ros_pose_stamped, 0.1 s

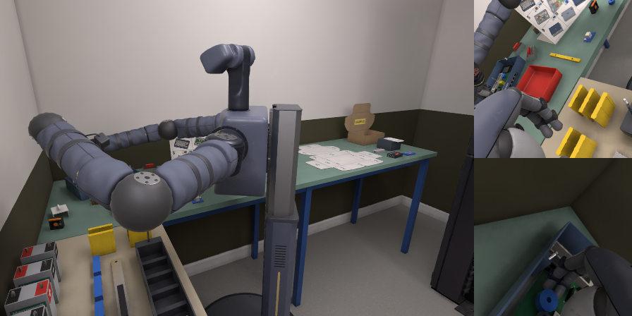R 756 -140 41, 0 1 -100, 88 -47 -1, 24, tips 16 27 124, 24 67 125, 7 65 125, -10 43 56, -22 42 51. L 405 292 229, 0 0 -100, -4 100 0, 30, tips 16 -24 125, 24 -70 125, 6 -69 126, -10 -40 66, -21 -39 59. Base. Camera -36 925 547, 9 -95 -31, -100 -10 1
right_pose: {position: {x: 0.7560, y: -0.1401, z: 0.0411}, orientation: {x: -0.858, y: -0.514, z: -0.001, w: 0.005}}
right_gripper: {position: 0.0240}
right_thumb: {thumb_x: 0.0156, thumb_y: 0.0269, thumb_z: 0.1241}
right_index: {index_x: 0.0236, index_y: 0.0672, index_z: 0.1250}
right_middle: {middle_x: 0.0065, middle_y: 0.0647, middle_z: 0.1251}
right_ring: {ring_x: -0.0101, ring_y: 0.0432, ring_z: 0.0556}
right_little: {little_x: -0.0221, little_y: 0.0422, little_z: 0.0510}
left_pose: {position: {x: 0.4049, y: 0.2919, z: 0.2288}, orientation: {x: 0.022, y: -1.000, z: 0.001, w: 0.000}}
left_gripper: {position: 0.0299}
left_thumb: {thumb_x: 0.0155, thumb_y: -0.0245, thumb_z: 0.1247}
left_index: {index_x: 0.0236, index_y: -0.0697, index_z: 0.1254}
left_middle: {middle_x: 0.0059, middle_y: -0.0692, middle_z: 0.1258}
left_ring: {ring_x: -0.0095, ring_y: -0.0401, ring_z: 0.0661}
left_little: {little_x: -0.0211, little_y: -0.0394, little_z: 0.0592}
base: {forward: 0.0000, left: 0.0000, turn_left: 0.000}

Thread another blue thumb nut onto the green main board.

right_pose: {position: {x: 0.7561, y: -0.1402, z: 0.0411}, orientation: {x: -0.858, y: -0.514, z: -0.001, w: 0.005}}
right_gripper: {position: 0.0276}
right_thumb: {thumb_x: 0.0156, thumb_y: 0.0254, thumb_z: 0.1241}
right_index: {index_x: 0.0226, index_y: 0.0676, index_z: 0.1250}
right_middle: {middle_x: 0.0065, middle_y: 0.0691, middle_z: 0.1251}
right_ring: {ring_x: -0.0101, ring_y: 0.0422, ring_z: 0.0576}
right_little: {little_x: -0.0221, little_y: 0.0412, little_z: 0.0520}
left_pose: {position: {x: 0.4049, y: 0.2918, z: 0.2289}, orientation: {x: 0.022, y: -1.000, z: 0.001, w: 0.000}}
left_gripper: {position: 0.0303}
left_thumb: {thumb_x: 0.0161, thumb_y: -0.0245, thumb_z: 0.1242}
left_index: {index_x: 0.0236, index_y: -0.0702, index_z: 0.1259}
left_middle: {middle_x: 0.0059, middle_y: -0.0691, middle_z: 0.1258}
left_ring: {ring_x: -0.0099, ring_y: -0.0407, ring_z: 0.0655}
left_little: {little_x: -0.0209, little_y: -0.0395, little_z: 0.0592}
